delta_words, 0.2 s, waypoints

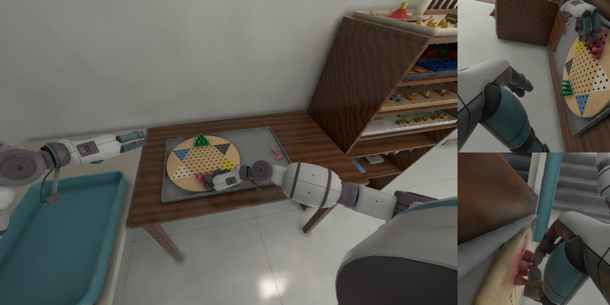R -87 633 462, -62 43 66, -75 -6 -66, 0, tips 25 43 133, 27 70 136, 9 56 79. L -373 420 423, -10 66 75, -92 22 -32, 119, tips 21 14 152, 30 -130 154, 6 -130 154. Base. Camera 686, 0 72 69, 100 0 0

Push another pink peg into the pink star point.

R tipaway 0 open 1t501499500m500500500 L away 1 tipaway 0t500500500i500500500m500500500 B500500500
